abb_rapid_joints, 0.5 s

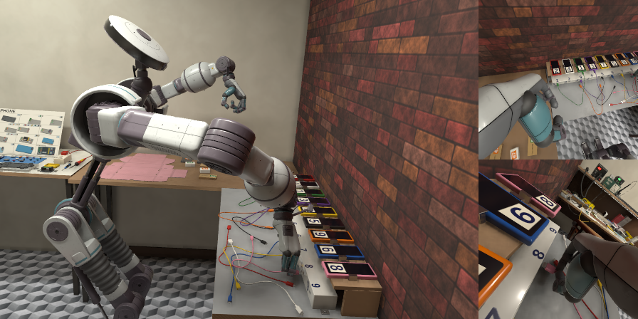R joints 121 42 -127 104 -109 92 -23, 663 -320 23, -1 -1 -100, -2 -100 1, 0, tips 24 48 134, 28 65 136, 9 56 79. L joints 150 99 -98 115 -69 94 -140, 453 483 419, -34 -48 -81, -91 -6 42, 9, tips 24 -37 133, 26 -80 135, 9 -54 93. Torso joints 462. Base. Camera 435 -1366 707, 4 96 -28, 100 -2 6
T_ROB_R: MoveAbsJ [121.5,42.0,-127.2,104.5,-109.4,91.6,-22.9], vmax, fine, tool0;
T_ROB_R: g_MoveTo 0.0;
T_ROB_R: Set_thumb [24.1,48.2,134.3];
T_ROB_R: Set_index [27.7,65.3,136.0];
T_ROB_R: Set_middle [8.8,55.7,78.9];
T_ROB_L: MoveAbsJ [150.0,99.3,-97.8,115.2,-68.6,94.1,-140.2], vmax, fine, tool0;
T_ROB_L: g_MoveTo 9.5;
T_ROB_L: Set_thumb [24.2,-37.0,133.2];
T_ROB_L: Set_index [26.0,-79.7,134.9];
T_ROB_L: Set_middle [8.7,-54.1,92.6];
Set_torso [462.2];
Set_base [0.0,0.0,0.0];

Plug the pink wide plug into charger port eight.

T_ROB_R: MoveAbsJ [119.7,43.0,-124.5,104.1,-112.3,92.4,-24.7], vmax, fine, tool0;
T_ROB_R: Set_thumb [28.2,73.0,118.0];
T_ROB_R: Set_index [32.8,42.7,119.4];
T_ROB_R: Set_middle [8.8,54.9,79.5];
T_ROB_L: g_MoveTo 9.0;
T_ROB_L: Set_thumb [24.4,-37.5,133.1];
T_ROB_L: Set_index [25.3,-80.3,134.7];
T_ROB_L: Set_middle [8.7,-54.1,92.8];
